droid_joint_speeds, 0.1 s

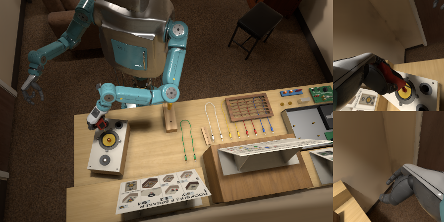R joints 3 33 18 116 37 -63 63, 498 -391 1127, 55 54 -64, 70 -71 0, 20, tips 15 22 124, 16 71 125, 6 43 74. L joints 71 11 -63 89 44 -83 40, 524 -24 1159, -1 0 -100, -90 44 0, 36, tips 14 -20 124, 24 -72 125, 7 -71 125. Torso joints 460. Base. Camera 805 370 2238, -38 -7 -92, -28 96 4

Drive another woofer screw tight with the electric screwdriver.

[0.00, 0.00, 0.00, 0.00, -0.01, 0.00, 0.00, 0.79, 0.000, 0.000, 0.000, 0.000, 0.000, 0.000, 0.000, 0.000, 0.000, -0.10, 0.25, 0.08, 0.34, 0.24, 0.05, -0.28, 0.78, 0.000, 0.000, 0.000, 0.000, 0.000, 0.000, 0.000, 0.000, 0.000, 0.000, 0.000, 0.000, 0.00]
